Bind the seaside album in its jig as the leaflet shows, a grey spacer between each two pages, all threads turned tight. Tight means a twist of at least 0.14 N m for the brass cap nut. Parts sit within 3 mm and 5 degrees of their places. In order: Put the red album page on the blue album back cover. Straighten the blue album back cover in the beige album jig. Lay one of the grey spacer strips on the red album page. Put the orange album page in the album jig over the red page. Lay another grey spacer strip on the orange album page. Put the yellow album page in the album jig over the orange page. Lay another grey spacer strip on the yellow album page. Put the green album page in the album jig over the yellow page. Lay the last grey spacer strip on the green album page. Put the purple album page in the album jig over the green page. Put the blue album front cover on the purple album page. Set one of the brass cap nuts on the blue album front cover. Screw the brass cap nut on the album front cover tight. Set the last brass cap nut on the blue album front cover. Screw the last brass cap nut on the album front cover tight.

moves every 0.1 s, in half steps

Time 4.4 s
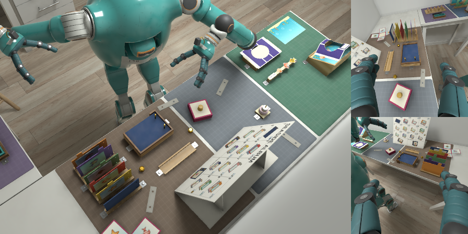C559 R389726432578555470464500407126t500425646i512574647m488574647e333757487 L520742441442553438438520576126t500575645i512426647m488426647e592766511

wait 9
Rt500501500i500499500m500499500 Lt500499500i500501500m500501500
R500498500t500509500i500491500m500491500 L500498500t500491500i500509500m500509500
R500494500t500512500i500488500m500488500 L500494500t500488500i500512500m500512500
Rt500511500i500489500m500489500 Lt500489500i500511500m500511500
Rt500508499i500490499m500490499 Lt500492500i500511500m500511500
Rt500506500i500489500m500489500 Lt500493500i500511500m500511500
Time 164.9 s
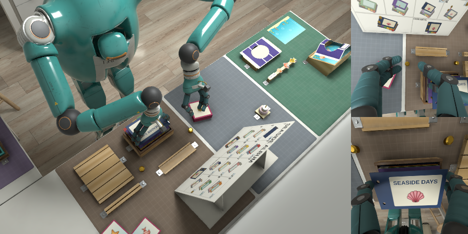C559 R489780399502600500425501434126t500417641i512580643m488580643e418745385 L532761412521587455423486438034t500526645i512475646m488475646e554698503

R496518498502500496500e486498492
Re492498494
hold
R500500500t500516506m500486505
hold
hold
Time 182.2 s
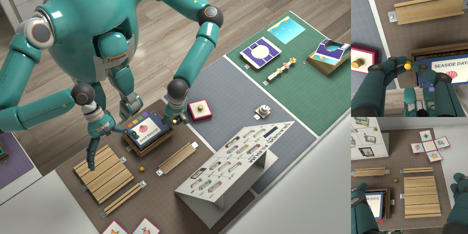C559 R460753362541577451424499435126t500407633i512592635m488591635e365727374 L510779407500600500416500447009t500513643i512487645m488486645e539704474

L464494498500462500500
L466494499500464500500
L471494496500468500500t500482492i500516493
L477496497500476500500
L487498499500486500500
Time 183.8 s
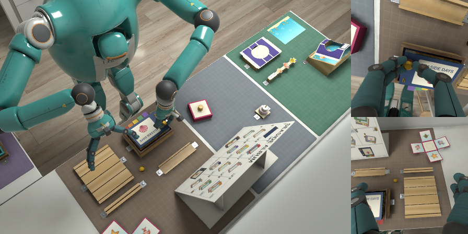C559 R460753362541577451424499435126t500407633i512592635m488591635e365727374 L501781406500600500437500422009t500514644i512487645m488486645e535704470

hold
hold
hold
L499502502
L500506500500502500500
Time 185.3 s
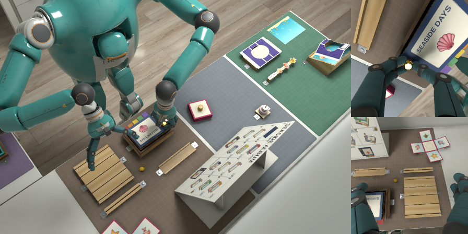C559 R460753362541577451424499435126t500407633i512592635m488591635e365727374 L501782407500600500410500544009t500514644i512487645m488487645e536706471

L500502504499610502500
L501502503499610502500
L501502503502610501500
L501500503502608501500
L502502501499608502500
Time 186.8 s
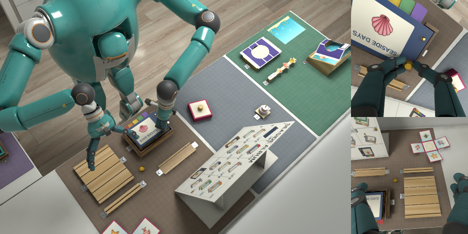C559 R460753362541577451424499435126t500407633i512592635m488591635e365727374 L502782408500600500534500594014t500516645i512485645m488484646e537707471

L497500501500412500500t500503500i500497500
L498500499501390498500e499492497
L498500499501388498500m500500499
L498500499500388500500m500500499
L498498499498386499500
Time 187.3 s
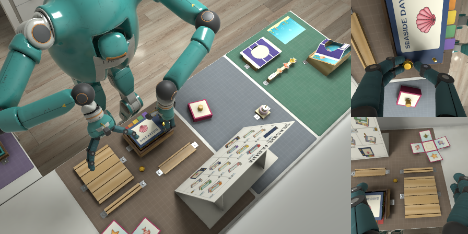C559 R460753362541577451424499435126t500407633i512592635m488591635e365727374 L501782408500600500439500580019t500518645i512482645m488482645e536706471

L499500497500386500500
L499500497501386498500
L499500497501386498500t500501500
L499500497500388500500t500502500i500499500m500498501
L499500497500388500500t500503501i500498501e496494498
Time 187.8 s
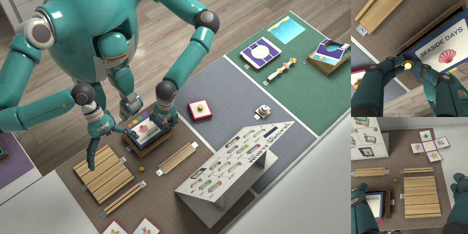C559 R460753362541577451424499435126t500407633i512592635m488591635e365727374 L501782407500600500401500487021t500520645i512482646m488481646e536706470

L501500498500386500500
L502500496501386498500m500499501
L503504499501386498500i500499500
L501500498501388498500i500499500m500499500
L503498499500388500500m500499500
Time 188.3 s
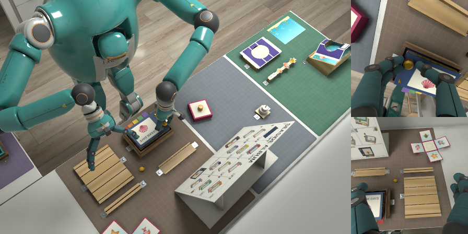C559 R460753362541577451424499435126t500407633i512592635m488591635e365727374 L501782406500600500462500408024t500521646i512480646m488480646e535705470

L503500499500386500500t500501500
L504500500501386498500
L502500501501388498500e499490497
L502500501500388500500
L502500501500386500500
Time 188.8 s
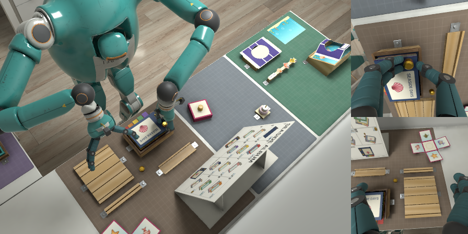C559 R460753362541577451424499435126t500407633i512592635m488591635e365727374 L502782406500600500552500415026t500522646i512480646m488479646e535704470

L503500503501386498500
L501500503501386498500
L501500503500386500500
L501500503500388500500
L501500503501388498500
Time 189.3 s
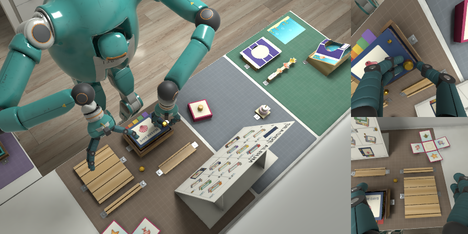C559 R460753362541577451424499435126t500407633i512592635m488591635e365727374 L502782407500600500599500513026t500522646i512480646m488479646e536703470

L499500502501386498500e496488498
L497500503500394500500
L499500502500434500500
L500502500500476500500
R500500500 L500500500
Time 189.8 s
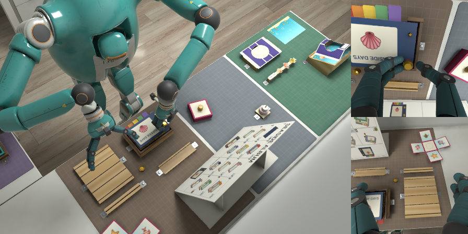C559 R460753362541577451424499435126t500407633i512592635m488591635e365727374 L502782408500600500574500568026t500522646i512480646m488479646e535701470

L500500500500500500500
Lt500496500i500504500m500504500
Lt500495500m500505500
L501500498500502500500t500495500i500504500
L502500496500504500500t500498500i500501500m500502500
L502502496500512500500t500496498i500503499m500503499
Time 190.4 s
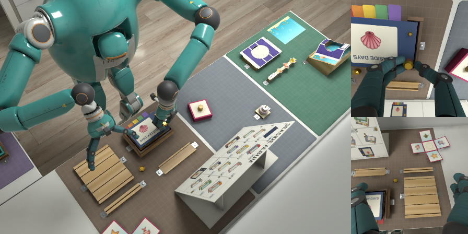C559 R459753362541577451424499435126t500407633i512592635m488591635e365727374 L502782407500600500574500567017t500517646i512483646m488484647e535701470

L501502498500548500500t500490496i500508497m500507497
L501500498500588500500t500486494i500511496m500511496
L501500498499608502500t500490496i500508497m500507497
L499500497499612502500i500509498m500507498
L499498497500612500500
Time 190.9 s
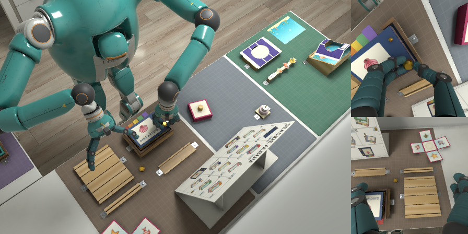C559 R460753362541577451424499435126t500407633i512592635m488591635e365727374 L502783407500600500600500498011t500514644i512485646m488487645e535703470

L500498496500612500500
L500500496500612500500i500508497
L499500497499612502500
L498500499499612502500t500492497i500507497m500506498
L498500499500612500500e499496497
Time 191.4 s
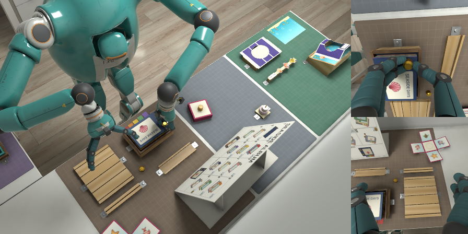C559 R459753362541577451424499435126t500407633i512592635m488591635e365727374 L502783406500600500549500413011t500514644i512485646m488487646e535705470

L496498498498614499500t500493497
L496498498499614502500
L498498499499612502500
L498500499499612502500
L497500501500612500500t500492497
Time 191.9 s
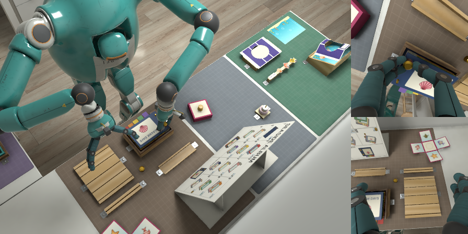C559 R460753362541577451424499435126t500407633i512592635m488591635e365727374 L501783406500600500450500414011t500514644i512485646m488486646e535705470

L497500501500612500500t500491496i500509497m500508497
L497498501499612502500t500489496m500509497
L499498502499612502500t500491496m500508497
L499498502499614502500t500490496m500509497
L500500500499614502500t500491496i500508497m500507497
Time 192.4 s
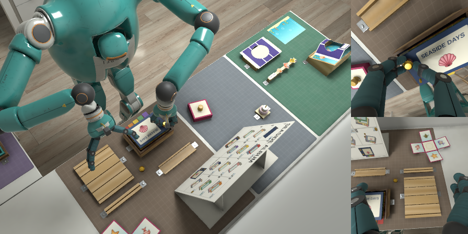C559 R460753362541577451424499435126t500407633i512592635m488591635e365727374 L501783407500600500400500500010t500514644i512486646m488487646e536707470

L500500500499612502500t500493498i500507498m500506498e499496502
L500500500499612502500t500492497
L500498500499612502500t500490496i500508497m500507497
L502500501500612500500
L500500500500612500500t500490496i500507497
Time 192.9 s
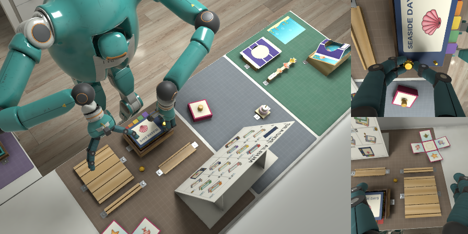C559 R460753362541577451424499435126t500407633i512592635m488591635e365727374 L501782407500600500449500586010t500514645i512486646m488487645e536706471

L500500500499614502500t500491496m500506498
L502500501499614502500
L502500501499604502500
L500500500500566500500t500493497i500505498m500505498
Lt500494498i500504499m500503499
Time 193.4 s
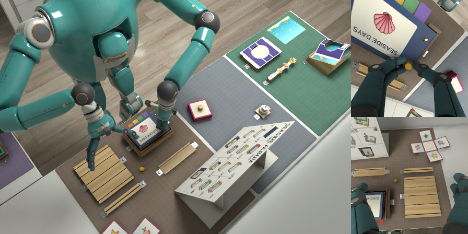C559 R460753362541577451424499435126t500407633i512592635m488591635e365727374 L502783407500600500536500593011t500514645i512486646m488487646e536707471

L498498499500504500500
Lm500504499
Lt500495498i500504499m500503499
L500500500500502500500t500498499i500501499m500501499
Lt500501500i500499500m500499500
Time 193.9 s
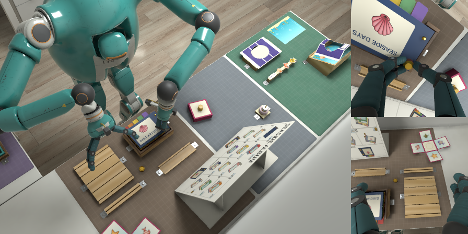C559 R460753362541577451424499435126t500407633i512592635m488591635e365727374 L502783407500600500538500592012t500515645i512485646m488486646e536707471

L500498500500502500500t500502500i500498500m500498500
L500498500500494500500t500503500i500497500m500497500
L500498500500456500500t500504500i500496500m500496500
L498500499501412498500
L498500499501392498500i500497500m500497500e498492495
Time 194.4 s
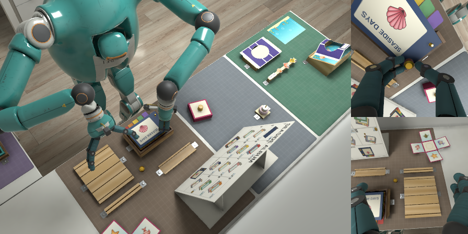C559 R460753362541577451424499435126t500407633i512592635m488591635e365727374 L501782407500600500497500600021t500520645i512481646m488482646e536707471

L498500499500388500500t500502500m500497500
L497500501500386500500
L498500499500386500500
L498500499501388498500
L499500497501388498500i500499500m500499500
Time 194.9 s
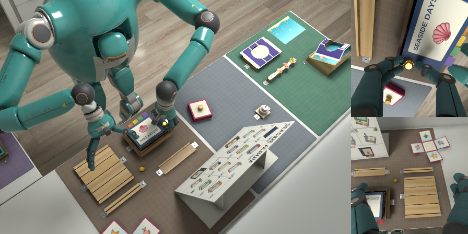C559 R460753362541577451424499435126t500407633i512592635m488591635e365727374 L501782407500600500412500548025t500522645i512480646m488480646e536706471

L497500497500386500500
L499500497500386500500
L501500498500388500500e496492498
L501500498500388500500
L502500496501386498500
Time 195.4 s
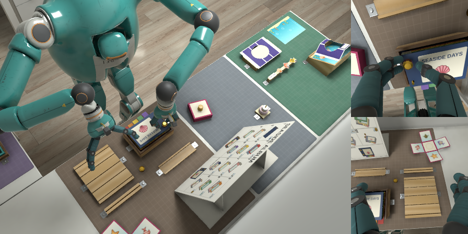C559 R460753362541577451424499435126t500407633i512592635m488591635e365727374 L501782406500600500415500448026t500522645i512479646m488479646e535705470

L501502498501386498500
L503500499501388498500
L503498499500388500500
L503500499500386500500
L503500499501386498500
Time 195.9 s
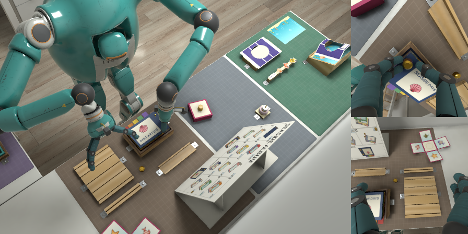C559 R460753362541577451424499435126t500407633i512592635m488591635e365727374 L502782406500600500503500400026t500522645i512479646m488479646e535705470

L504500502501386498500
L502500501500388500500
L502500501500388500500e500490500
L501500503501386498500
L503500503501386498500
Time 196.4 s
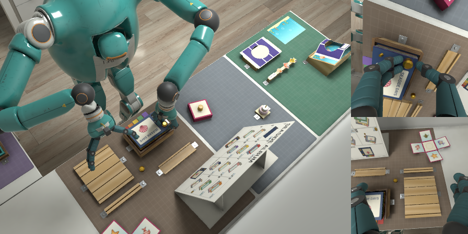C559 R460753362541577451424499435126t500407633i512592635m488591635e365727374 L502782406500600500588500453026t500522645i512479646m488479646e535703470

L501500503500388500500
L501500503500388500500
L499500502501386498500
L499500502501386498500
L499500502500394500500
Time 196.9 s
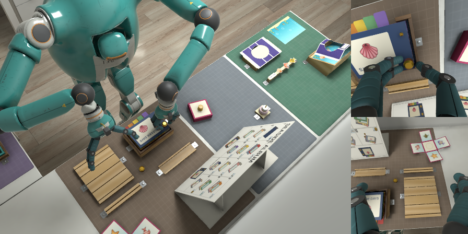C559 R459753362541577451424499435126t500407633i512592635m488591635e365727374 L502782407500600500585500552026t500522645i512479646m488479646e535702470

L499500502500434500500
L499500502500476500500
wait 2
Lt500497500i500503500m500503500
L500500500500502500500t500496500i500504500
L500500500500504500500t500496500i500504500m500503500
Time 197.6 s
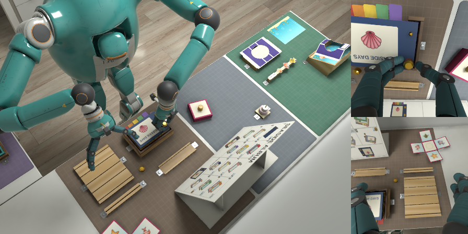C559 R460753362541577451424499435126t500407633i512592635m488591635e365727374 L502782407500600500574500567022t500520645i512481646m488481646e535702470

L501502498500510500500t500496500i500504500m500503500
L501502498500548500500t500497500i500504500m500503500
L501500498500588500500m500503500
L501500498500608500500t500501500i500501500m500500501
L502500496499612502500t500494498i500504498m500503499e499500497
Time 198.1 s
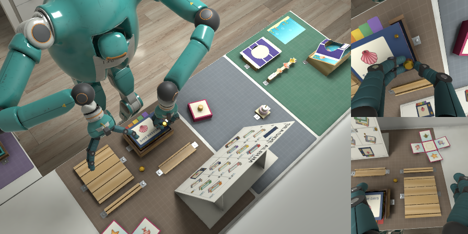C559 R459753362541577451424499435126t500407633i512592635m488591635e365727374 L502783407500600500598500519015t500516645i512484647m488484646e535703470

L502500496499612502500t500487495i500509496m500508497
L502498496500612500500t500483492i500514494m500512495
L499498497500612500500t500485493m500510496
L497498497499612502500t500491496i500510497m500507498
L496500498499612502500m500506498
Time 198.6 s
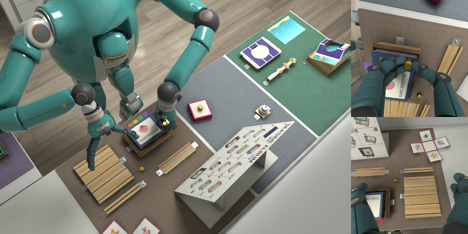C559 R460753362541577451424499435126t500407633i512592635m488591635e365727374 L502783406500600500574500432010t500513644i512485646m488486645e535704470

L496500498500614500500m500507498
L496500498500614500500t500491497m500506498
L498498499499612502500t500492497i500509497
L497498501499612502500
L497500501497612501500
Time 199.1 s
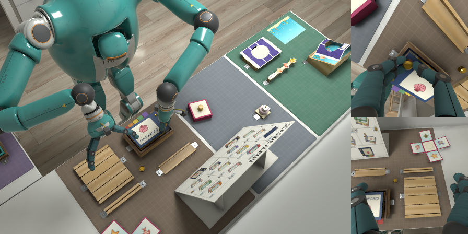C559 R460753362541577451424499435126t500407633i512592635m488591635e365727374 L501783406500600500469500405011t500514645i512485646m488486646e535706470

L497500501497612501500t500493497i500508497m500505498
L499498502500612500500e500496500
L499498502500612500500i500507498
L500498500500612500500m500504499
L499500502499612502500
